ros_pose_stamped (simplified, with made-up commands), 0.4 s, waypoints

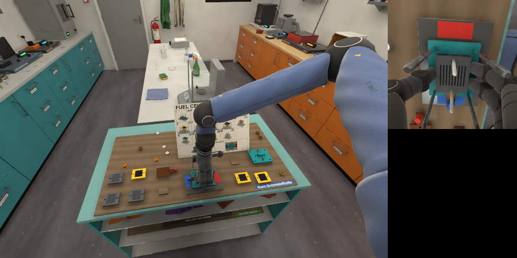R 572 -79 57, -1 1 -100, -100 -9 1, 51, tips 0 -37 176, 15 37 178, -15 37 178. Base. Head -4 42. Camera 141 -10 756, 74 -4 -67, -6 -100 0
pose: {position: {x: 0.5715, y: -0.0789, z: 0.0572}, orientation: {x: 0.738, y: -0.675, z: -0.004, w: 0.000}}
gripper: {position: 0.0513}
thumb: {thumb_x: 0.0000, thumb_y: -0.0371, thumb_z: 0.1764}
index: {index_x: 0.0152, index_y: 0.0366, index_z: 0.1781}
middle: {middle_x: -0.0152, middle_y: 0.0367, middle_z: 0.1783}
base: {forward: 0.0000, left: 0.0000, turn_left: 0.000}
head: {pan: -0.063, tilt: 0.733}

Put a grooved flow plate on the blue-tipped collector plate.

pose: {position: {x: 0.5715, y: -0.0787, z: 0.0568}, orientation: {x: 0.738, y: -0.675, z: -0.004, w: -0.001}}
gripper: {position: 0.0572}
thumb: {thumb_x: 0.0000, thumb_y: -0.0406, thumb_z: 0.1768}
index: {index_x: 0.0152, index_y: 0.0404, index_z: 0.1782}
middle: {middle_x: -0.0152, middle_y: 0.0405, middle_z: 0.1783}
head: {pan: -0.066, tilt: 0.733}
